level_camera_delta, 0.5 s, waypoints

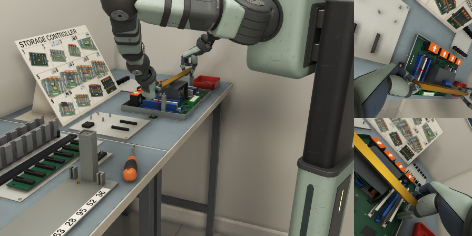R 57 392 1538, -2 100 -1, -91 -1 42, 6, tips 13 30 105, 20 48 105, 5 49 106, -8 34 56. L -51 378 1291, 53 14 84, 27 -96 -1, 0, tips 13 -35 104, 13 -51 105, 6 -38 53, -8 -36 48. Base. Camera 481, 1 36 93, 100 -2 0

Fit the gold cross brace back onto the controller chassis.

R501501500500501500498t500502499i500499500m500501500r500500500 L500501500498501495501t501496499i501506498m500500500r500500500 B500500500
